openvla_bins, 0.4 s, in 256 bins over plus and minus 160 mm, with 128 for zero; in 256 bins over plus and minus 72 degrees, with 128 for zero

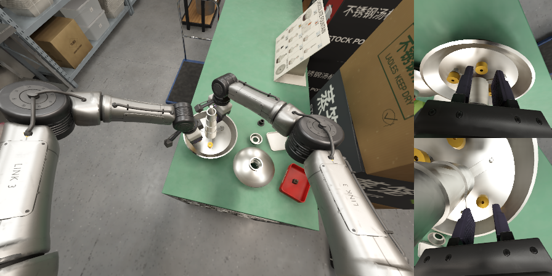R 40 -97 711, -15 54 83, -64 -69 33, 33. L -50 -9 673, 17 35 92, -44 -81 39, 33. Base. Camera 716, 0 -43 -90

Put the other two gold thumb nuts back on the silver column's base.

128 131 134 128 128 128 89 128 130 132 128 128 128 91 128 128 128
